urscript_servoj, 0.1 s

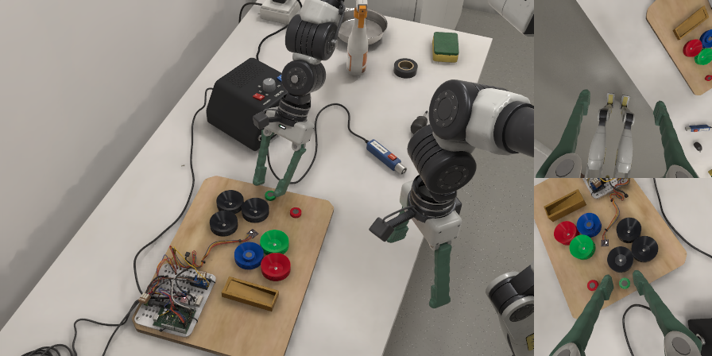R joints -46 122 35 103 -18 -6 98, 606 -412 56, 42 24 -87, 50 -87 0, 40. L joints 147 1 -114 98 -63 23 -173, 513 10 240, 0 0 -100, 0 -100 0, 124. Torso joints 409. Camera 963 550 1169, -23 -64 -73, -93 37 -3
servoj([-0.7981, 2.1299, 0.6140, 1.7923, -0.3093, -0.1122, 1.7180]) # right
rq_move(173) # right
servoj([2.5632, 0.0145, -1.9916, 1.7175, -1.0943, 0.3961, -3.0110]) # left
rq_move(0) # left
set_torso([0.409])

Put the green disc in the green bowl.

servoj([-0.8066, 2.1329, 0.6143, 1.7872, -0.3024, -0.1131, 1.7167]) # right
